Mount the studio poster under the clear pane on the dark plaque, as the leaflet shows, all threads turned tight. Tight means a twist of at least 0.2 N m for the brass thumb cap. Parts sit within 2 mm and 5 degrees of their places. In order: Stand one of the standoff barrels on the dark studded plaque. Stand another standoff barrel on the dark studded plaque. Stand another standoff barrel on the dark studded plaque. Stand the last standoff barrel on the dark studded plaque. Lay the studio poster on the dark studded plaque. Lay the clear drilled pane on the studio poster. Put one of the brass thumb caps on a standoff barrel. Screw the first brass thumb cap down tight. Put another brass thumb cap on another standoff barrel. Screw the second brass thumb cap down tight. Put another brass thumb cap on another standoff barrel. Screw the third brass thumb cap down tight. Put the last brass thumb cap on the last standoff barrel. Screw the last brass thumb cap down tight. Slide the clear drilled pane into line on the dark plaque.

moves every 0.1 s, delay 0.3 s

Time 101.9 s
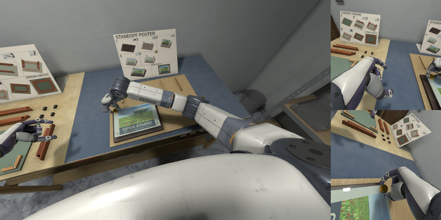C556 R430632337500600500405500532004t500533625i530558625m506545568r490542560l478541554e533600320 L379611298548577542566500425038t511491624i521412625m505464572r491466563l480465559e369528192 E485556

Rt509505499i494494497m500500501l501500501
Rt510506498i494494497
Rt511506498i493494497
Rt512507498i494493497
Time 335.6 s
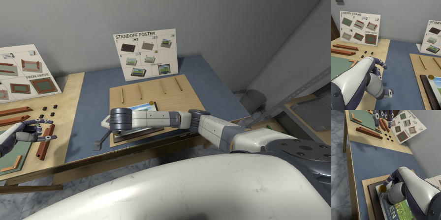C556 R440631305499600500413500550013t515526625i516564626m507544569r490542562l478541556e537612310 L379611298548577542566500425038t511491624i521412625m505464572r491466563l480465559e369528192 E485556

Rt486507500i513493500
Rt494508499i507493499
Rt502509499i499491498
Rt507511499i494489497
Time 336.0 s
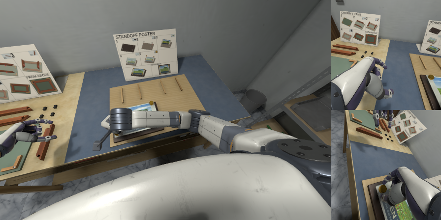C556 R440631305499600500413500550015t507525625i524566627m507544569r490542562l478541556e537612310 L379611298548577542566500425038t511491624i521412625m505464572r491466563l480465559e369528192 E485556

Rt509507500i494491498
hold
Rt509506499i495493497
Rt509506499i494493497
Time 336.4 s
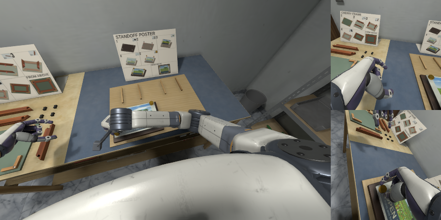C556 R440631305499600500413500550003t502533624i530558626m507544569r490542562l478541556e537612310 L379611298548577542566500425038t511491624i521412625m505464572r491466563l480465559e370528192 E485556

Rt510506498i493493497
Rt511506498i493492497
Rt511507498i494492497
Rt511509498i495491497
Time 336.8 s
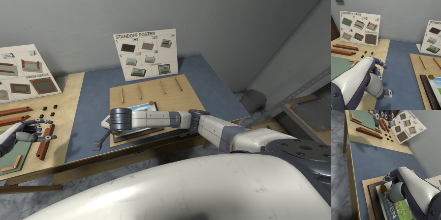C556 R439631305499600500413500550006t505532625i526560626m507544569r490542562l478541556e537612310 L379611298548577542566500425038t511491624i521412625m505464572r491466563l480465559e370528192 E485556

Rt509510497i496490497
R500500499t505500499i497500499
Rt503498499i498502499
Rt502496500i499504500
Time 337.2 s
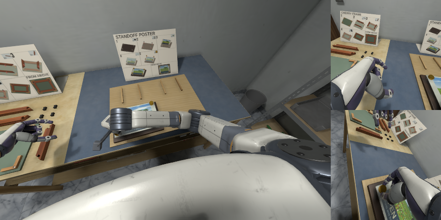C556 R440631305500600500413500550010t512528625i518563626m507544569r490542562l478541556e537612310 L379611298548577542566500425038t511491624i521412625m505464572r491466563l480465559e370528192 E485556

Rt500497500i502503500
Rt493499500i507501500
Rt487503500i512497500
Rt485506500i513494500
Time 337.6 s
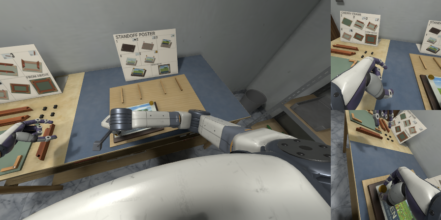C556 R440631305499600500413500550015t516525624i515566626m507544569r490542562l478541556e537612310 L379611298548577542566500425038t511491624i521412625m505464572r491466563l480465559e370528192 E485556

Rt490507500i509493500
Rt498509500i502492499
Rt506510499i496490498
Rt508511499i494489497
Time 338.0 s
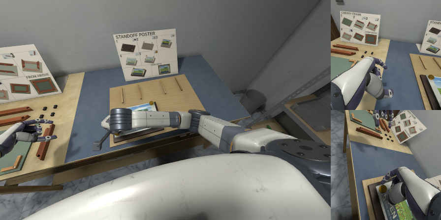C556 R440631304499600500413500550011t502528624i529563626m507544569r490542562l478541556e537613310 L379611298548577542566500425038t511491624i521412625m505464572r491466563l480465559e369528192 E485556

Rt509506500i495492498
Rt509505500i495493498
Rt510505499i495493497
Rt510506498i494493497
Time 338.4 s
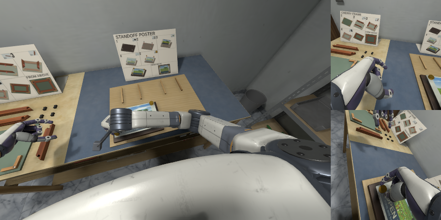C556 R440631305499600500413500550002t502534624i529558626m507544569r490542562l478541556e537613310 L379611298548577542566500425038t511491624i521412625m505464572r491466563l480465559e370528192 E485556

Rt511506498i494493497
Rt511507498i493492497
Rt512508498i494492497
Ri495491497
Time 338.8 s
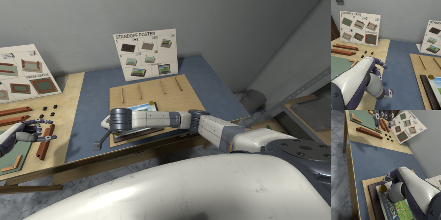C556 R439631305499600500413500549006t505531624i525560626m507544569r490542562l478541556e537612310 L379611298548577542566500425038t511491624i521412625m505464572r491466563l480465559e370528192 E485556

Rt510510497i497490497
Rt506499500i497501500
Rt505496500i498504500
Rt504496500i500505500
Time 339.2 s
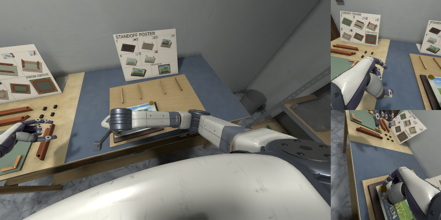C556 R439632304499600500413500549010t511528625i517562626m507544569r490542562l478541556e537613310 L379611298548577542566500425038t511491624i521412625m505464572r491466563l480465559e370528192 E485556

Rt497497499i505503499
Rt489501500i510499500
Rt485505500i514495500
Rt487507500i512493500
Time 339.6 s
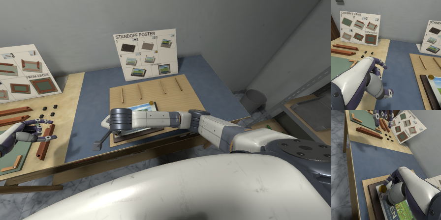C556 R440631305499600500413500550016t516524625i516566626m507544569r490542562l478541556e537613310 L379611298548577542566500425038t511491624i521412625m505464572r491466563l480465559e369528192 E485556

Rt495508500i505492499
Rt503510499i497490498
Rt508511499i494489497
Rt509507500i494492498
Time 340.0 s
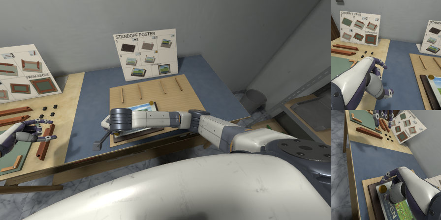C556 R440631305499600500413500550009t500529624i531562626m507544569r490542562l478541556e537612310 L379611298548577542566500425038t511491624i521412625m505464572r491466563l480465559e369528192 E485556

hold
Rt509505499i495493497
Rt510506498i495493497
Rt511506498i494493497
Rt512506498i493493497
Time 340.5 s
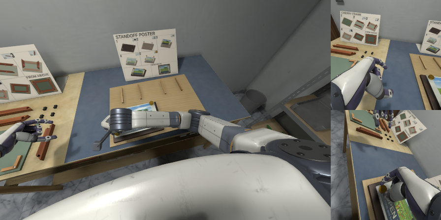C556 R440631305499600500413500550003t503533625i528558626m507544569r490542562l478541556e537613310 L379611298548577542566500425038t511491624i521412625m505464572r491466563l480465559e370528192 E485556

Rt512507498i493492497
Rt512508498i494491497
Rt511509498i495490497
Rt508509498i498491497
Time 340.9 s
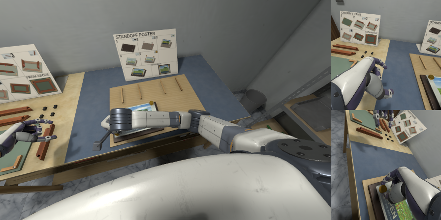C556 R439631304499600500413500549007t506531624i524561626m507544569r490542562l478541556e537612310 L379611298548577542566500425038t511491624i521412625m505464572r491466563l480465559e370528192 E485556

R500500500500500500500t506504499i499495498
Rt505497500i500502500
Rt505495500i499505500
R500500499
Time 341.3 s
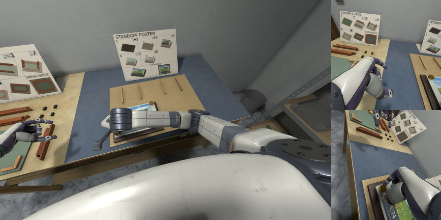C556 R440631305500600500413500549010t511529624i516563626m507544569r490542562l478541556e537612310 L380611299548577542566500425038t511491624i521412625m505464572r491466563l480465559e370528192 E485556

hold
hold
hold
hold
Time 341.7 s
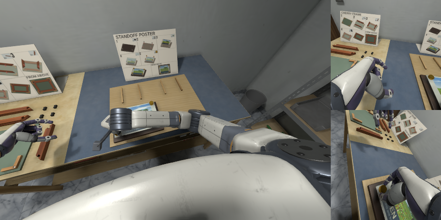C556 R439631305500600500413500549016t516524624i515567626m507544569r490542562l478541556e537612310 L379611298548577542566500425038t511491624i521412625m505464572r491466563l480465559e370528192 E485556

Rt499501500i500501499m500499504r500499503l500499501
Rr500498504l500500502
Rt499499500i500504499
R500499500500497500500t499486500i500515500m499500502l500500502
R500497500500492500500t500485500i500515500l501498502
R500494500500487500500t500488500
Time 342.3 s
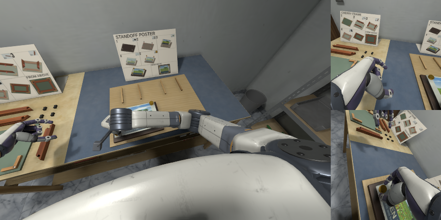C556 R440631305500600500413500549017t516524624i515568625m507543572r490541564l478540557e537612310 L379611298548577542566500425038t511491624i521412625m505464572r491466563l480465559e370528192 E485556

R500494500500484500500l501499500
R500494500500482500500l501500500
R500495499500482500500e506488513
R501494499500483500500e505488512
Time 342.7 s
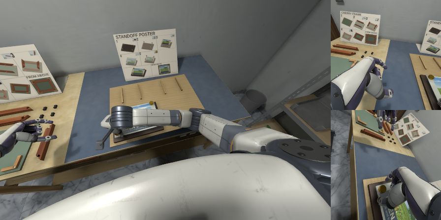C556 R440630305500600500409500541037t515511624i515583625m506543574r490540566l479539559e538611312 L379611298548577542566500425038t511491624i521412625m505464572r491466563l480465559e370528192 E485556

R501495498500485500500
R501496498499488500500
R501498499500492500500
R501499499500496500500
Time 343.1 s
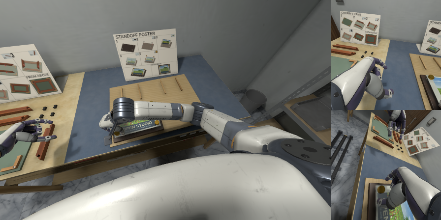C556 R440628304500600501402500518039t515509624i515584625m506543574r490540566l479539559e540607316 L379611298548577542566500425038t511491624i521412625m505464572r491466563l480465559e370528192 E485556

hold
hold
hold
R500500500i500501500
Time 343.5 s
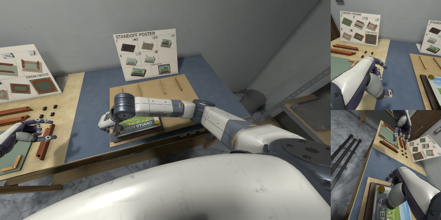C556 R440627304500600501400500506039t515509624i515584625m506543574r490540566l479539559e541605318 L379611298548577542566500425038t511491624i521412625m505464572r491466563l480465559e370528192 E485556

Rt500496501i501506501m500500508
Rt500489501i504511501m499508528
Rt500482499i506518499m499535546
Rt500483498i506513499m500557541
Rt500488498i505510499m501548524
Ri503505499m502531504
